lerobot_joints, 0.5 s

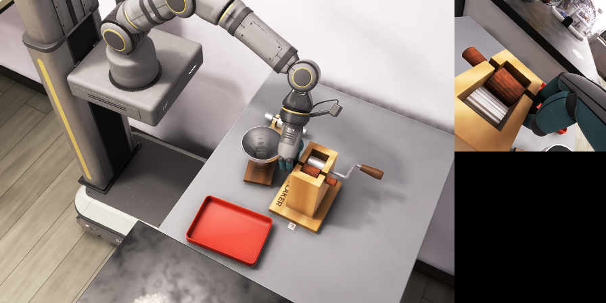R joints 0 41 -11 70 146 -63 -77, 589 -162 899, 14 -1 -99, -5 -100 0, 0, tips 13 33 103, 15 40 103, 5 32 57. Torso joints 467. Camera 756 -797 1852, -27 52 -81, 90 44 -1
{"j1.pos": -0.4, "j2.pos": 41.5, "j3.pos": -10.5, "j4.pos": 70.1, "j5.pos": 146.2, "j6.pos": -62.9, "j7.pos": -77.4, "grip.pos": 0, "thumb_x.pos": 13.2, "thumb_y.pos": 32.6, "thumb_z.pos": 102.9, "index_x.pos": 14.8, "index_y.pos": 40.1, "index_z.pos": 102.9, "middle_x.pos": 4.7, "middle_y.pos": 32.0, "middle_z.pos": 56.9, "t1.pos": 467.4}

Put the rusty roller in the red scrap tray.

{"j1.pos": -0.2, "j2.pos": 40.2, "j3.pos": -10.3, "j4.pos": 69.5, "j5.pos": 146.4, "j6.pos": -64.3, "j7.pos": -78.4, "grip.pos": 0, "thumb_x.pos": 16.4, "thumb_y.pos": 58.6, "thumb_z.pos": 89.2, "index_x.pos": 19.8, "index_y.pos": 18.7, "index_z.pos": 89.5, "middle_x.pos": 4.7, "middle_y.pos": 31.5, "middle_z.pos": 61.6, "t1.pos": 467.5}
